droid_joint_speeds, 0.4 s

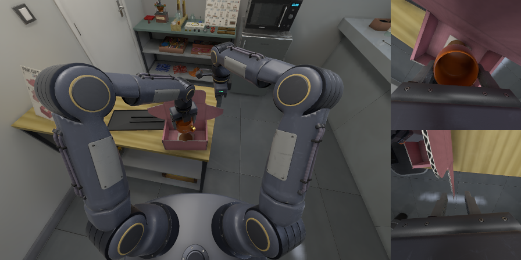R joints -17 42 2 67 -24 79 -64, 559 -110 234, 0 -5 -100, 100 -1 0, 36. L joints -26 38 -1 94 -27 56 63, 482 54 162, 9 4 -99, 38 -92 0, 86. Torso joints 555. Base. Head 0 54. Camera 47 0 718, 58 0 -81, 0 -100 0

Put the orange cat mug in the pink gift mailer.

[0.00, 0.00, 0.00, -0.01, 0.00, 0.01, 0.00, 0.67, 0.09, 0.20, 0.01, 0.02, -0.10, -0.22, 0.06, 0.27, -0.002, 0.000, 0.000, 0.000, 0.00, 0.00]
